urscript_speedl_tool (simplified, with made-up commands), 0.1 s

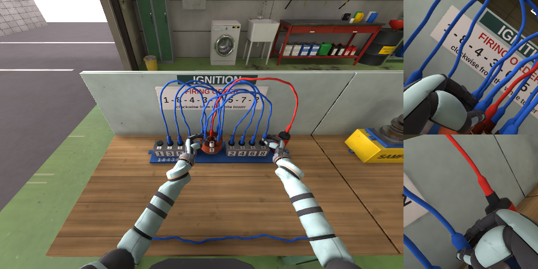R 299 501 487, -56 19 81, 82 -2 57, 11, tips 13 26 104, 18 50 105, 4 50 105. L 11 473 456, 83 4 55, 55 8 -83, 7, tips 17 -30 103, 18 -50 106, 4 -50 106. Base. Head 0 38. Camera 611, 0 70 71, 100 0 0

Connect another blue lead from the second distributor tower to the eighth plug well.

right: speedl(in_tool([-0.018, -0.002, 0.002, 0.00, 0.00, 0.00]), a=5)
right: rq_move(255)
right: set_thumb([0.000, 0.000, 0.000])
right: set_index([0.000, 0.000, 0.000])
right: set_middle([0.000, 0.000, 0.000])
left: speedl(in_tool([0.000, 0.019, -0.001, 0.00, 0.00, 0.00]), a=5)
left: rq_move(255)
left: set_thumb([0.000, 0.000, 0.000])
left: set_index([0.000, 0.000, 0.000])
left: set_middle([0.000, 0.000, 0.000])
set_base([0.000, 0.000, 0.00])
set_head([0.00, 0.00])
